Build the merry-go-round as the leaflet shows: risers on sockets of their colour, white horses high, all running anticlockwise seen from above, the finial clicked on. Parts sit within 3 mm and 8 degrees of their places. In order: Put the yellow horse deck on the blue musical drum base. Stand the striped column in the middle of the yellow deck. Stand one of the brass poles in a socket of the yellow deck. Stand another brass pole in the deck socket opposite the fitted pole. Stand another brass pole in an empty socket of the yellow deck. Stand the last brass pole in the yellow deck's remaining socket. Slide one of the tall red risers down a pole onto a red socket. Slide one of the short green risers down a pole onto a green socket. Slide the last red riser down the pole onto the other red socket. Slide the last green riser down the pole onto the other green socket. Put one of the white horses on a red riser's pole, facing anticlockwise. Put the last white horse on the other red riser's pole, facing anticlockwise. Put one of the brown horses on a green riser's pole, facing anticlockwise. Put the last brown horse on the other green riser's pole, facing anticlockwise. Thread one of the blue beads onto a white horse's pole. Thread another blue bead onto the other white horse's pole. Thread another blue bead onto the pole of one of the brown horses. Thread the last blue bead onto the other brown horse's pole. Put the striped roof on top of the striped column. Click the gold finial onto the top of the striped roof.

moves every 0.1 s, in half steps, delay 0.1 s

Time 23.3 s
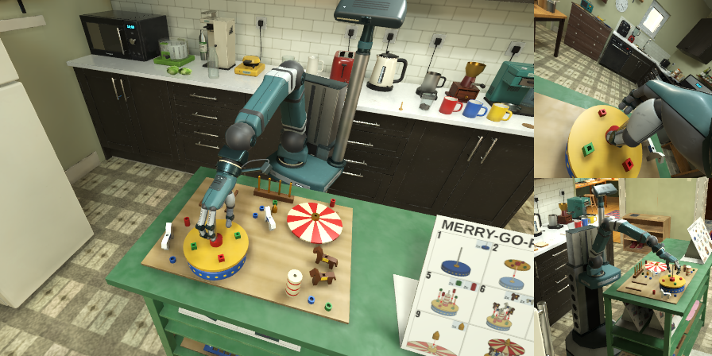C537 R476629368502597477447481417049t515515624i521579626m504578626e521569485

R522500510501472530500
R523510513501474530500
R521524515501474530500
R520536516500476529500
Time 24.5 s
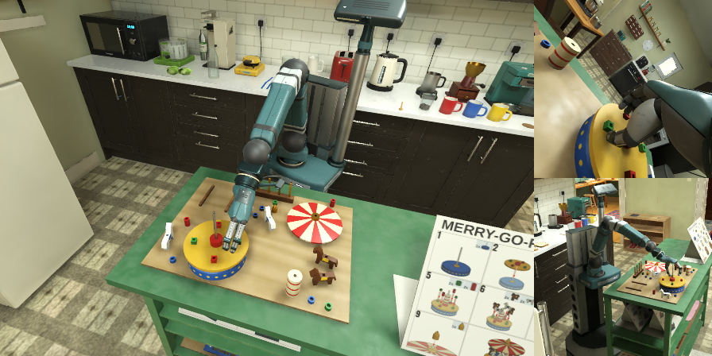C537 R485639366478594474485471406049t515515624i521579626m504578626e525568487

R504498476500498500500
R502500482
hold
hold
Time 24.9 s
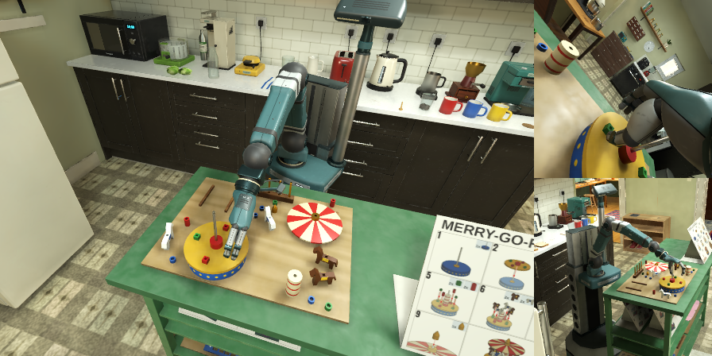C537 R485639362478594474486471405049t515515624i521579626m504578626e524570483

hold
R503476499
R511454495500498500500
R530438484503496495500
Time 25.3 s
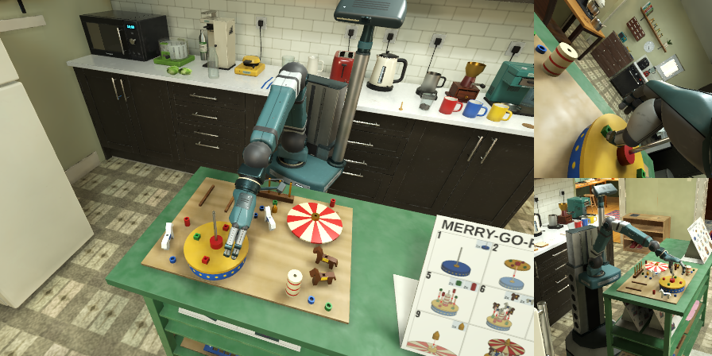C537 R486636361478594474486471405049t515515624i521579626m504578626e524570483

R550436473510496490500
R569448463515494486500
R580462458517494485500
R588480453519494484500
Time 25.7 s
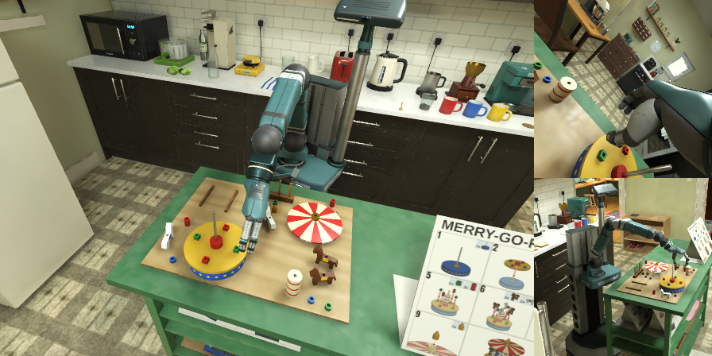C537 R499624355487598482488481403049t515515624i521579626m504578626e526572479

R589492452521496483500
R588510453520496485500
R584528456519496486500
R565550469513498492500
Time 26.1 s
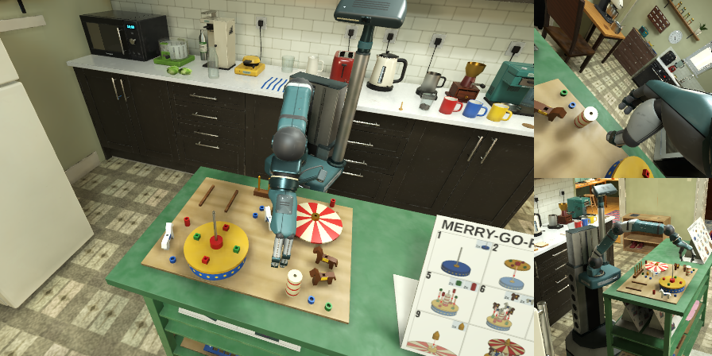C537 R514625347497600495489494401049t515515624i521579626m504578626e528578468

R544562482508498496500
R522544493
hold
hold
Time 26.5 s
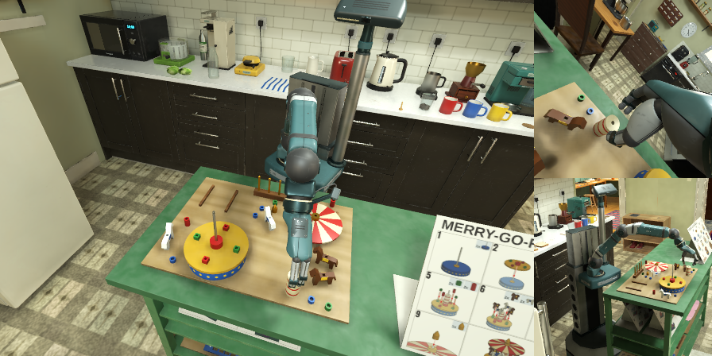C537 R522634344500600500490500400049t515515624i521579626m504578626e530583461

hold
R500526500
R500550500500500500500
R500556500
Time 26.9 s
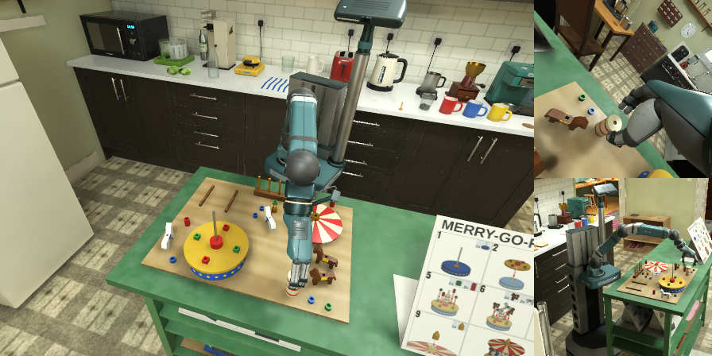C537 R522638344500600500490500400049t515515624i521579626m504578626e530583461

R500542500
R500524500
hold
hold
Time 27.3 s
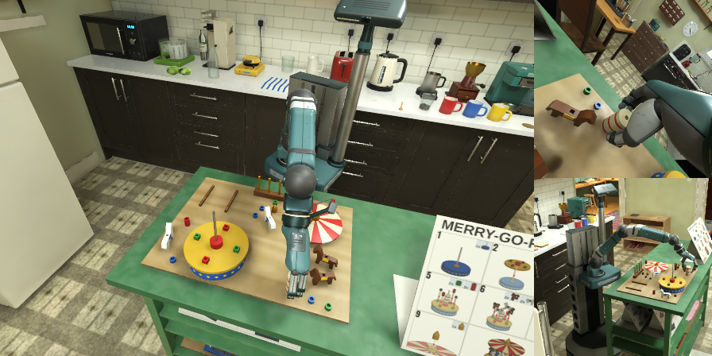C537 R522645344500600500490500400049t515515624i521579626m504578626e530584460

hold
Rt500505500i500494500m500495500
hold
Ri500494500m500495500
Rt500504500i500494500m500494500
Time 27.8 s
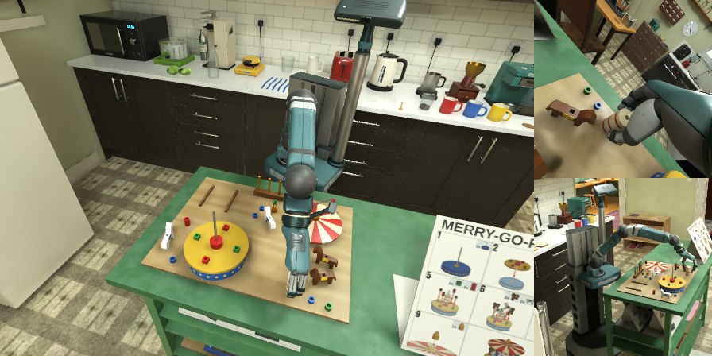C537 R522645344500600500490500400040t515519624i521574626m504574626e530584460

Ri500494500m500495500
Rt500504500i500493500m500494500
Rt500504500i500493500m500494500
Rt500504500i500493500m500494500
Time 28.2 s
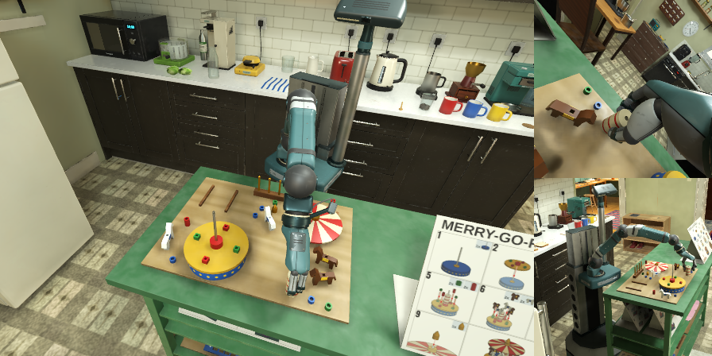C537 R522645344500600500490500400030t515522624i521567626m504568626e530584460

Rt500502500i500497499m500499499
Rt501509498i500495497m500498498
Rt501516497i500492497m500497498
Rt501517496i499490497m500496498
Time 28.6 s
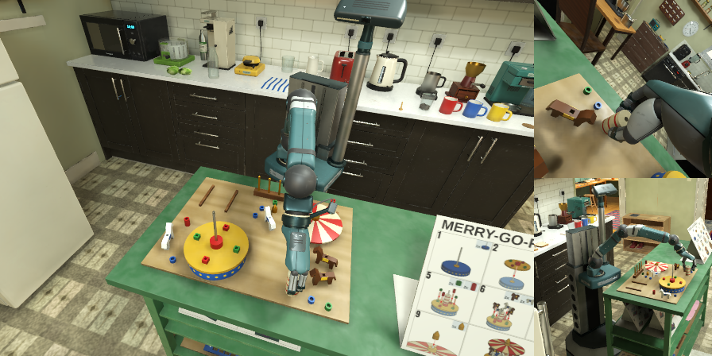C537 R522645344500600500490500400028t515523624i521564625m504566625e530584460

R499484502i499489497m500495498
R493458503t501516496m500494498
R483430508500502500500
R470412516500506500500
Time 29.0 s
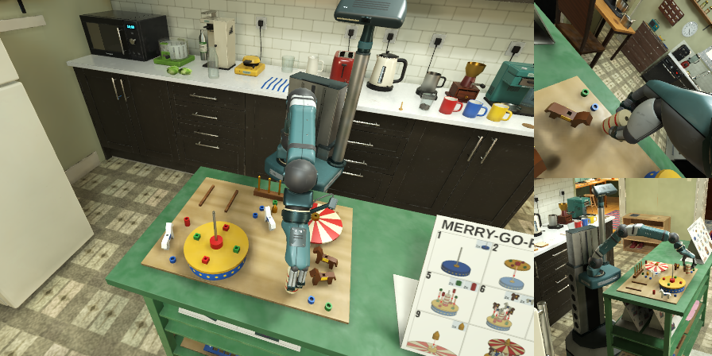C537 R522640344500600500490500401026t515524624i521564625m504566625e530583461

R454404524500508500500
R442404531500510500500
R437412535500512500500
R434416537500512500500
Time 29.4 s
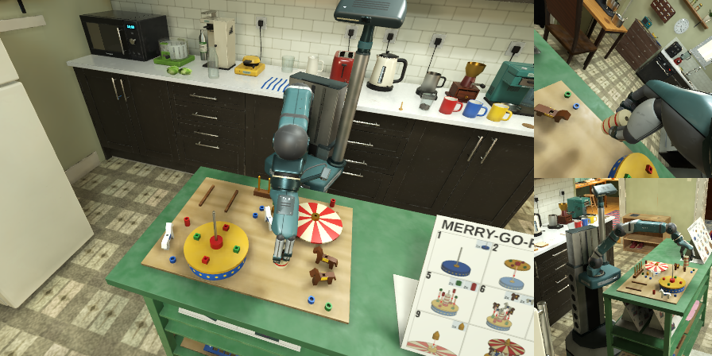C537 R511619350500600500483500401026t515524624i521564625m503566625e527580466

R430418539500512500500
R425420538500514500500
R421426541500514500500
R417432543502514501500
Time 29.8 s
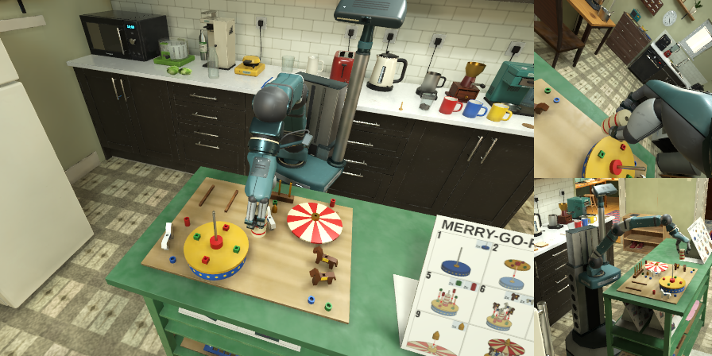C537 R498604357500600499475499403026t515524624i521564625m503566625e523579468

R412446547502516501500
R404464548500518500500
R411494545500518500500
R429532533500514500500
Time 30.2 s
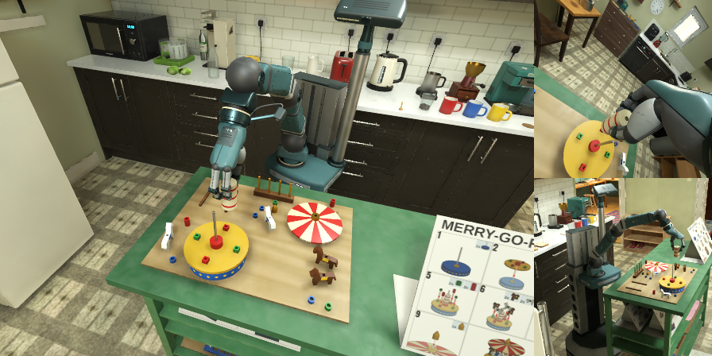C537 R480594366500600499463499407026t515524624i521564625m503566625e518579470

R453546519502508501500
R477528509
R491508503
hold
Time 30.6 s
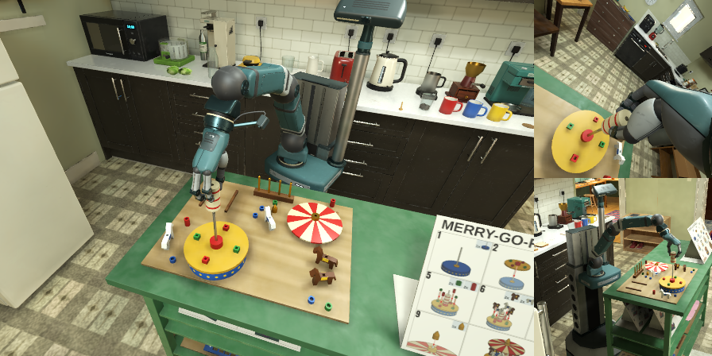C537 R473601369500600500459500409026t515524624i521564625m503566625e516576474

hold
hold
R503504499502502497500
R506508499505502496500
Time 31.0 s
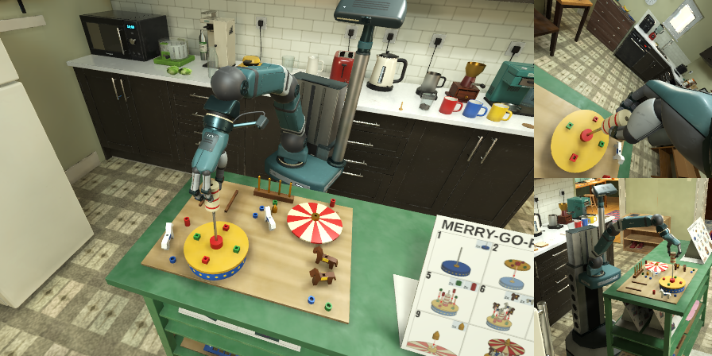C537 R472601370500600500459500409026t515524624i521564625m503566625e516576474

R504512498505500496500
R499514497
R497512498
R496512499
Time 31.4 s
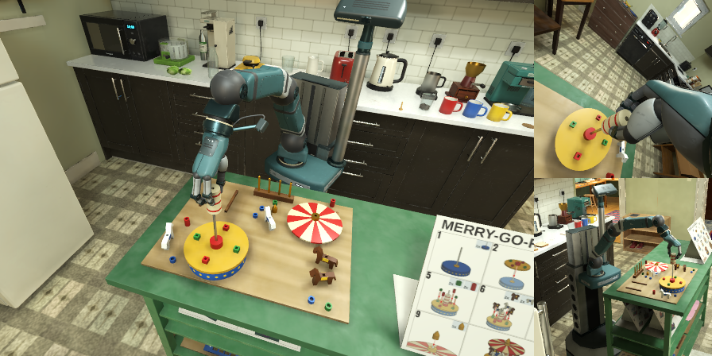C537 R473604369502600503458503409026t515524624i521564625m503566625e515577473

R497512501
R500512500
hold
R502504501500500500500
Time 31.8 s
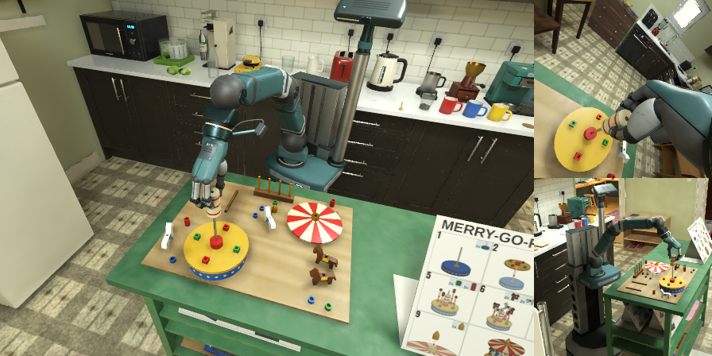C537 R473606369502600503458503409026t515524624i521564625m503566625e516577473

hold
hold
R500510500
R499522502
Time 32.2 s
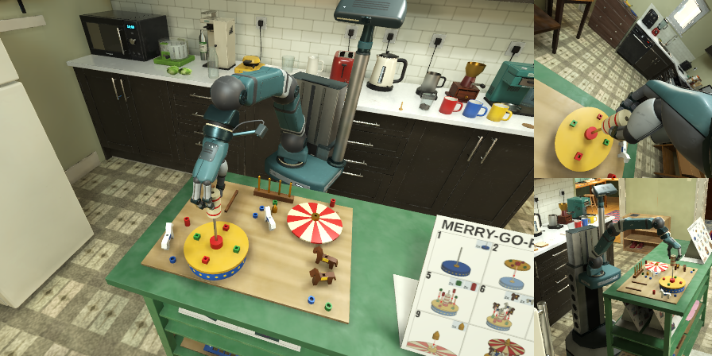C537 R473607369502600503458503409026t515524624i521564625m503566625e516576474

R499540502
R500552500
R500560500
R500562500
